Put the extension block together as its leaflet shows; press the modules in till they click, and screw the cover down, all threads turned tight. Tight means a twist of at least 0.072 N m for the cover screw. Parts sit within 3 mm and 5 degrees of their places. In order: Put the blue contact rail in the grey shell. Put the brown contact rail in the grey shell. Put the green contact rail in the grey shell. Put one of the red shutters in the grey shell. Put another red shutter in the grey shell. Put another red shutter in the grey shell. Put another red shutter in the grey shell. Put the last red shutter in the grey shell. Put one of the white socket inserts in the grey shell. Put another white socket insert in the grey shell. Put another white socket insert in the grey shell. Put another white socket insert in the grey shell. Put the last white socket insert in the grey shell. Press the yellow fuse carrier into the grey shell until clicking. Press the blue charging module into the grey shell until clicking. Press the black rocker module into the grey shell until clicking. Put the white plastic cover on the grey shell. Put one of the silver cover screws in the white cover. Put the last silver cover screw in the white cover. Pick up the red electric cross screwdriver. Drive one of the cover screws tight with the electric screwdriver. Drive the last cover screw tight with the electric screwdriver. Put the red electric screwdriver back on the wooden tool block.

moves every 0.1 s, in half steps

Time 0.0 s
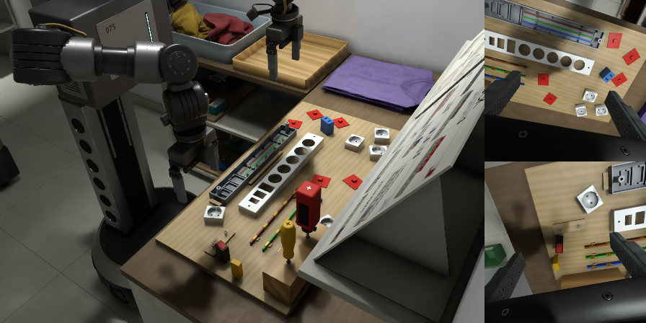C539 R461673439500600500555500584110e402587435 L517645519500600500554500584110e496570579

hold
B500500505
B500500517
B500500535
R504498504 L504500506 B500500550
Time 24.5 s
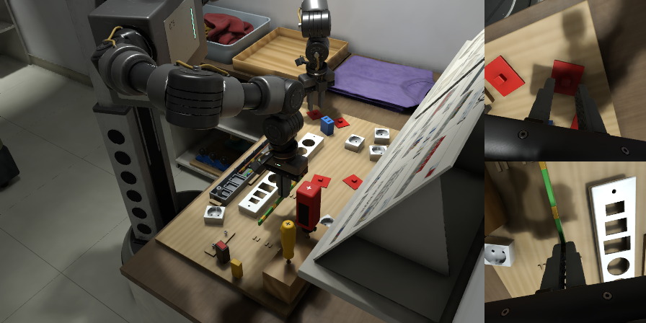C539 R511702462500600500419500559004e469606425 L546713572501600500594500535028e542607622

R482490613
R482498615
R480500615
R480500617e565494570
R480500617e567492581
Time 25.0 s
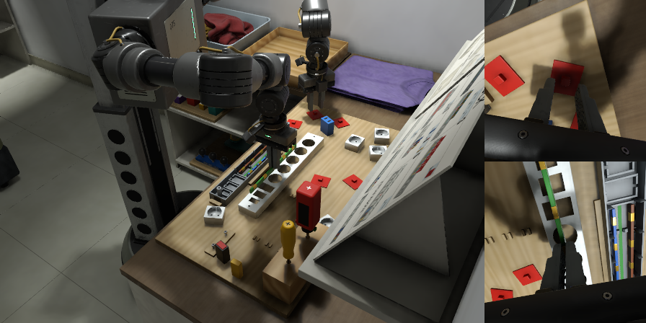C539 R506702489500600500419500559004e483605438 L546713572500600500594500535028e542607622

R482498617
R480500615
R480500609
R482502597
R487506574
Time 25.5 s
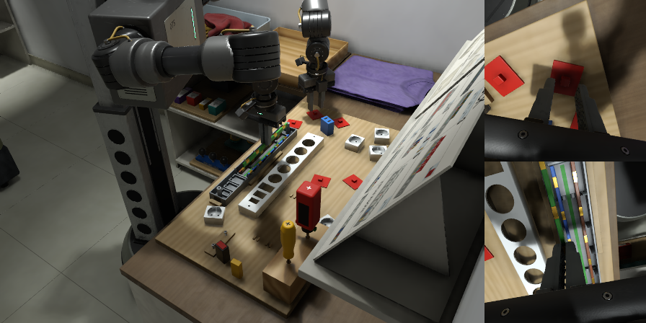C539 R501702515500600500419500559004e497605459 L546713572500600500594500535028e542607622

R492512548
R497522522
R498528506
R500520500
R500508498
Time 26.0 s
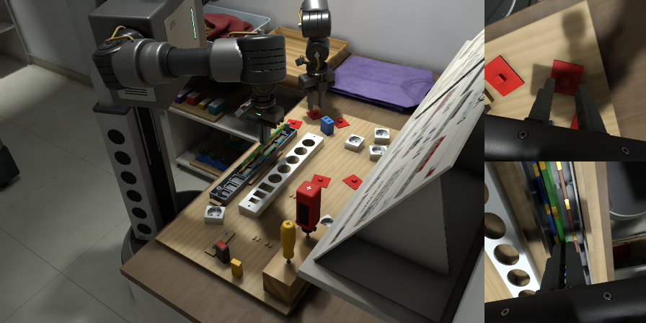C539 R501706519500600500419500559004e501609465 L546713572500600500594500535028e542607622

hold
hold
R500500500
R500502500 L500502500
R500508500 L500508500500498502500
R500518500e504508508 L500516500500496502500
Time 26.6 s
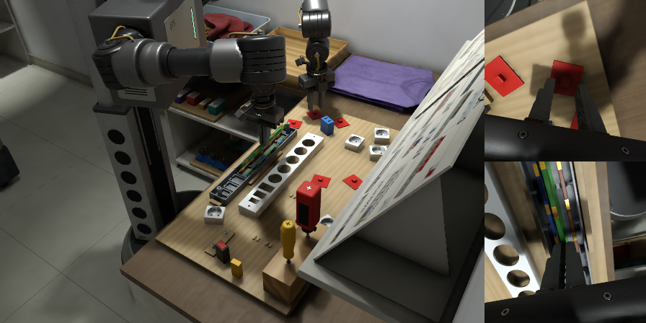C539 R501707519500600500419500559004e501610465 L546714572500600500593500536028e542607622

R500528500 L500524500
R500532500 L500526500
R500530500 L500520500
R500524500 L500512498500500498472
R500516500
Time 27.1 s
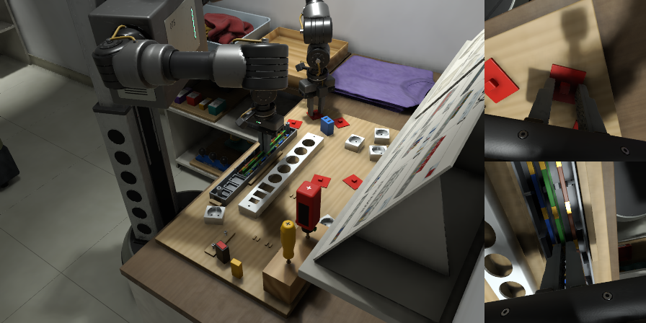C539 R501713519500600500419500559004e502615466 L546718572500600500593500537028e543611621

R498508500
hold
hold
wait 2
R500500500500500500510 L500486500
R500500500500500500506 L500466500500502500500
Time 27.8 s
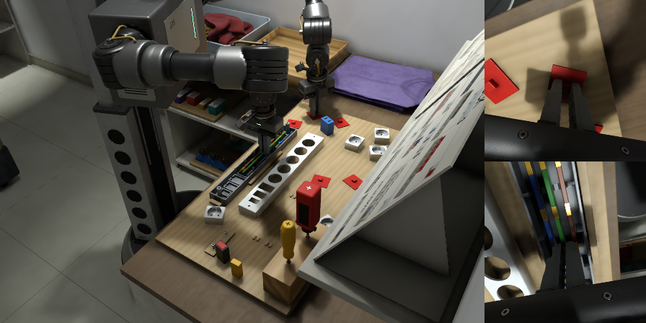C539 R501715519500600500419500559004e502616466 L546718572500600500593500537011e543611621

L494440496500512500500
L488424490500526500500
L481432479500544500500e485440485
L475454473502560502500e485452469
L469480469502568502500e489470464
